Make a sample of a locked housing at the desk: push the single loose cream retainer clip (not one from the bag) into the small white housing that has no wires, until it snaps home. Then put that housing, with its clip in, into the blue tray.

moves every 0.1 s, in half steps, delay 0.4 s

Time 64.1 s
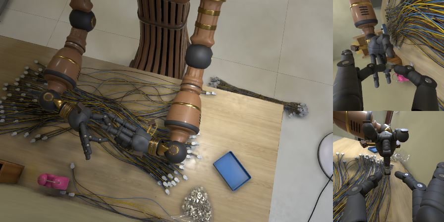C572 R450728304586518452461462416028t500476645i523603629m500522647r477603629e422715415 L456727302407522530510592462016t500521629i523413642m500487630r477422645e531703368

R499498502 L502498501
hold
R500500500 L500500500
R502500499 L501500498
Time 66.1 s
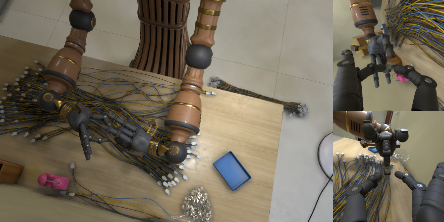C572 R450728304586518452461462416028t500476645i523603629m500522647r477603629e422714415 L456727302407522529510592462016t500521629i523413642m500487630r477422645e531703367

hold
hold
hold
hold
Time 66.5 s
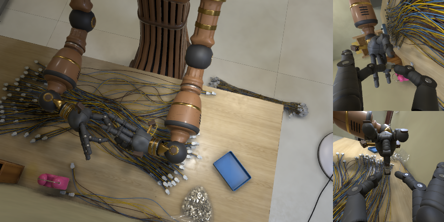C572 R450728304586518452461462416028t500476645i523603629m500522647r477603629e422714415 L456727302407522529510592462016t500521629i523413642m500487630r477422645e531703367

hold
hold
hold
R485494508 L516496496
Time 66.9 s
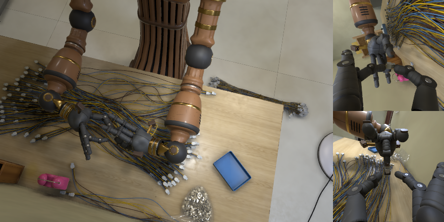C572 R450728304586518452461462416028t500476645i523603629m500522647r477603629e422714415 L456727302407522529510592462016t500521629i523413642m500487630r477422645e531703367

R468486516 L537494488499500498500
R454478524 L560494480498498493500
R446474528 L578494474496498491500
R450474529 L593496472492496483500
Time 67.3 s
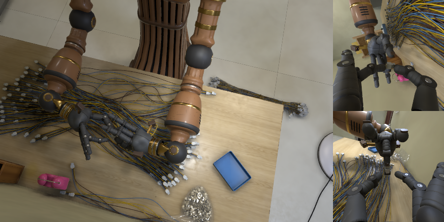C572 R450728304586518452461462416028t500476645i523603629m500522647r477603629e422714415 L456727302407522530509592462016t500521629i523413642m500487630r477422645e531703367

R459474528 L602498471490494476500
R469480522 L604504471491494473500
R479486515 L604506471490492470500
R490492507 L602508471488490468500
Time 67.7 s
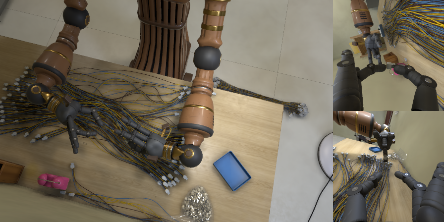C572 R439723309586518452461462416028t500476645i523603629m500522647r477603629e415715419 L471726297408528527516590460016t500521629i523413642m500487630r477422645e539702365

L601510473489490466500
L599510474489488466500
L599512474489488466500
L599514474489488466500
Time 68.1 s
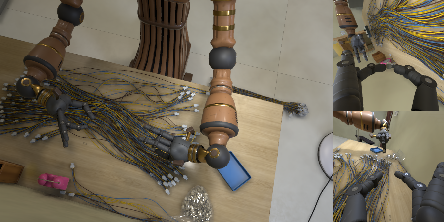C572 R433719314586518452461462416028t500476645i523603629m500522647r477603629e409716423 L494727290415550519537581455016t500521629i523413642m500487630r477422645e552701364

L598516476489488466500
L600518477489488466500
L600520477487488465500
L600522477488490468500
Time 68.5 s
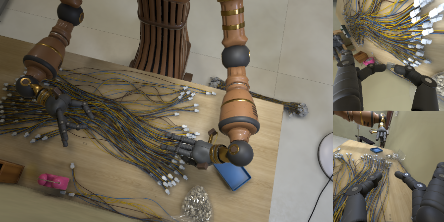C572 R433719314586518452461462416028t500476645i523603629m500522647r477603629e408716423 L517730284430571507561564453016t500521629i523413642m500487630r477422645e563700365

L597524480490490468500
L588528482492490471500
L575534486493492475500
L557538491493496479500
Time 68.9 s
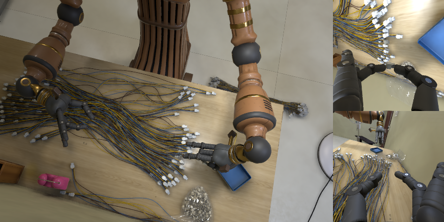C572 R433719314586518452461462416028t500476645i523603629m500522647r477603629e408716423 L540735279451587495579542455016t500521629i523413642m500487630r477422645e572698366

L539540494496498486500
L521536498498498493500
L508528500499498496500
L501514502
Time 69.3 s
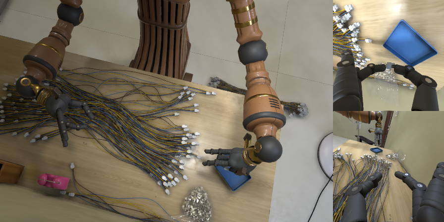C572 R433719314586518452461462416028t500476645i523603629m500522647r477603629e408716423 L558742275469594487588523458016t500521629i523413642m500487630r477422645e577697368

hold
Lm500509495
L501498502
L500500500
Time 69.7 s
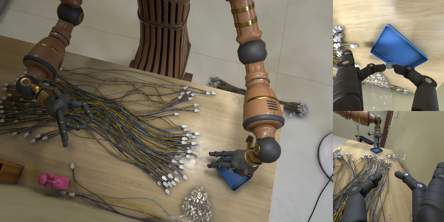C572 R433719314586518452461462416028t500476645i523603629m500522647r477603629e408716423 L563750274475596485589517459016t500521629i523413642m500487630r477422645e577698369

L496500499
hold
hold
hold
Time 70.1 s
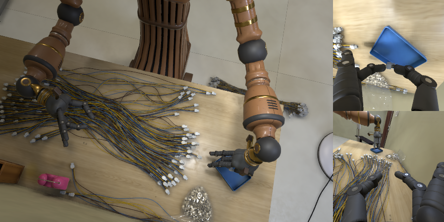C572 R433719314586518452461462416028t500476645i523603629m500522647r477603629e409716423 L563749275475596485590517459016t500521629i523413642m500487630r477422645e577698369

hold
L502500501
hold
hold
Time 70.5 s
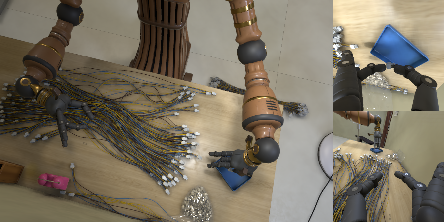C572 R432719314586518452461462416028t500476645i523603629m500522647r477603629e408716423 L563750275475596485589517459016t500521629i523413642m500487630r477422645e577698369

hold
hold
hold
hold
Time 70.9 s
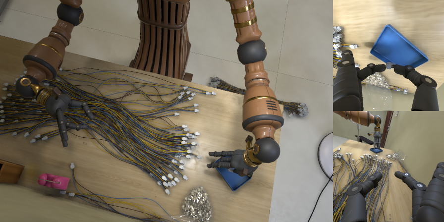C572 R432719314586518452461462416028t500476645i523603629m500522647r477603629e408716423 L563750274475596485590517459016t500521629i523413642m500487630r477422645e577698369

hold
hold
hold
hold
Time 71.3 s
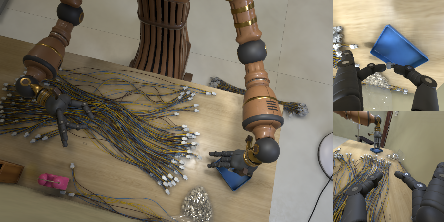C572 R433719314586518452461462416028t500476645i523603629m500522647r477603629e408716423 L563750274475596485590517459016t500521629i523413642m500487630r477422645e577698369

hold
hold
L500512500500502500500
L498528499500504500500
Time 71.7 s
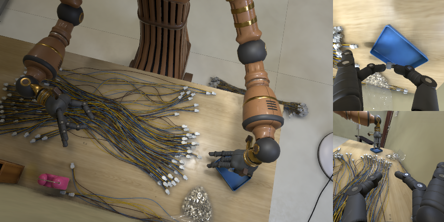C572 R433719314586518452461462416028t500476645i523603629m500522647r477603629e408716423 L563750274475596485590517459016t500521629i523413642m500487630r477422645e577698369

L498536499
R501498502 L500536500
L502532501
L502524501
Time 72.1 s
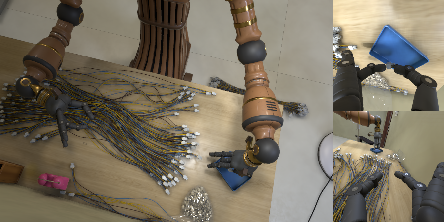C572 R433720313586518452461462416028t500476645i523603629m500522647r477603629e408716423 L563752274475596486589517458016t500521629i523413642m500487630r477422645e577698369

L502512501
hold
hold
L500500500
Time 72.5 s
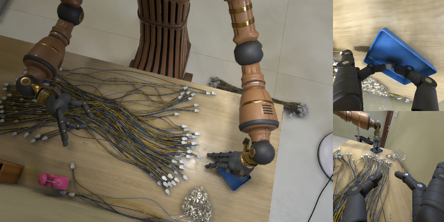C572 R433719314586518452461462416028t500476645i523603629m500522647r477603629e409716423 L562759274474596486589517457016t500521629i523413642m500487630r477422645e574698368

L498500499
hold
Lm500508496
Lt500497499i500499499m500504499
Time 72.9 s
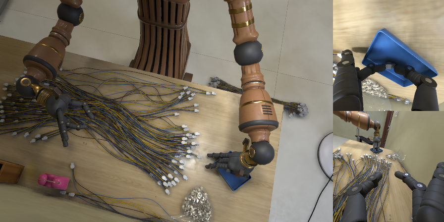C572 R433719314586518452461462416028t500476645i523603629m500522647r477603629e409716423 L563760274475596486589517457016t500521629i523413642m500487630r477422645e574699368

Lt500501500i500499500m500499500
Lt500502500m500498500
Lt500504500i500499499m500497500
Lt500503500i500495497m500495500r500494497
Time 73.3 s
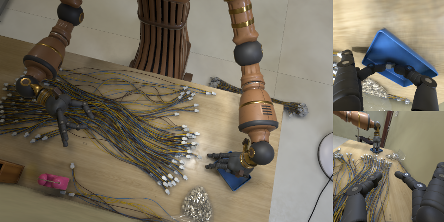C572 R433719314586518452461462416028t500476645i523603629m500522647r477603629e409716423 L563760274475596486589517457016t500521629i523413642m500487631r477422645e574699368

Lt500500501i500490493r500485492
Lt500498500i500490492m500497500r500483490
Li500494495r500485490
Lr500489492
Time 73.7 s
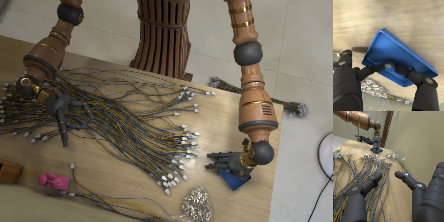C572 R433719314586518452461462416028t500476645i523603629m500522647r477603629e409716423 L562760274475596486589517457020t500523629i523414642m500485631r477422645e574699368

Li500495496r500492494
Li500489491
hold
Li500493494
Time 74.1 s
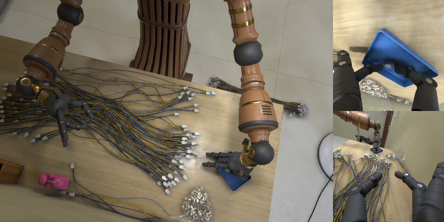C572 R433719314586518452461462416028t500476645i523603629m500522647r477603629e409716423 L562760274475596486589517457023t500522629i523407637m500481631r477404634e574699368

L500486500
L501468498r500499499
L501448496
L501432498499500502500
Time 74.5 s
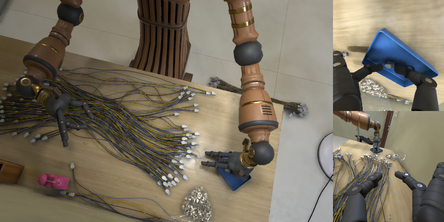C572 R433719314586518452461462416028t500476645i523603629m500522647r477603629e409716423 L562760274475596486589517457023t500521629i523398630m500481631r477398630e574699368

L500430500
L499438502
L499452504
L499464502
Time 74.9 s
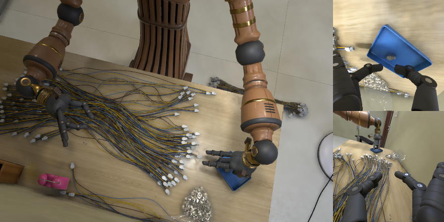C572 R433719314586518452461462416028t500476645i523603629m500522647r477603629e408716423 L563752274475596486589517457023t500521629i523398629m500481631r477398630e575698368

L499478502500502500500
hold
hold
hold
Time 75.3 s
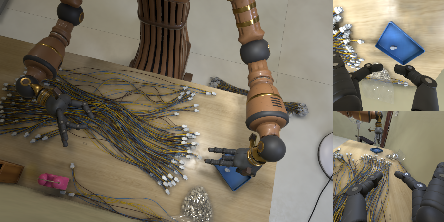C572 R433719314586518452461462416028t500476645i523603629m500522647r477603629e408716423 L563740274474595485589518457023t500521629i523398629m500481631r477398630e579696368

hold
hold
hold
hold
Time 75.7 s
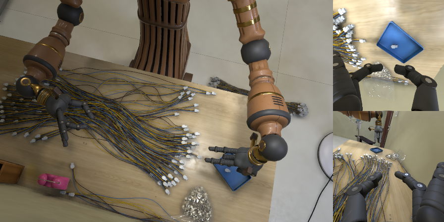C572 R433719314586518452461462416028t500476645i523603629m500522647r477603629e408716423 L562738274474595485588517457023t500521629i523398629m500481631r477398630e579695368

hold
L498500499
hold
hold
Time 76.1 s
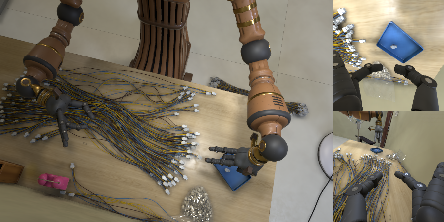C572 R433720314586518452461462416028t500476645i523603629m500522647r477603629e409716423 L563738274474595485589517457023t500521629i523398629m500481631r477398630e579695368

hold
hold
hold
hold
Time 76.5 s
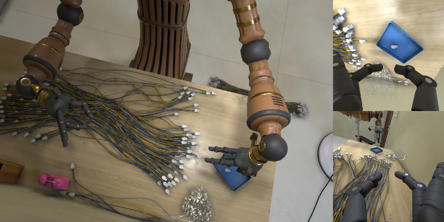C572 R432720314586518452461462416028t500476645i523603629m500522647r477603629e408716423 L562738274474595486588517457023t500521629i523398629m500481631r477398630e579695368

hold
hold
hold
hold
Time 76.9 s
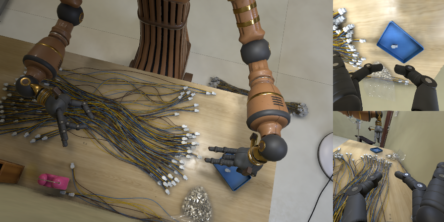C572 R432719314586518452461462416028t500476645i523603629m500522647r477603629e408716423 L562738274474595486588518457023t500521629i523398629m500481631r477398630e579695367

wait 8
R504498501 L503498503
hold
R500500500 L500500500
R499500498 L501500498
done
